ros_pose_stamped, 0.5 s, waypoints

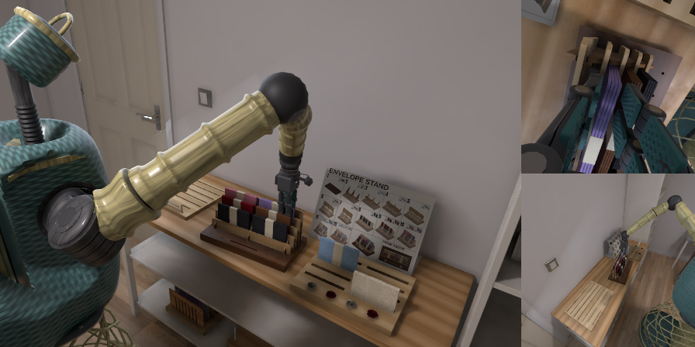R 787 -146 966, 0 0 -100, -95 -31 0, 23. Base. Camera -136 -992 1744, 61 65 -45, 74 -67 3
pose: {position: {x: 0.7869, y: -0.1464, z: 0.9660}, orientation: {x: 0.811, y: -0.586, z: -0.002, w: 0.001}}
gripper: {position: 0.0231}
base: {forward: 0.0000, left: 0.0000, turn_left: 0.000}

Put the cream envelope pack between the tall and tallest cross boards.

pose: {position: {x: 0.7875, y: -0.1493, z: 1.0216}, orientation: {x: 0.811, y: -0.586, z: -0.002, w: 0.001}}
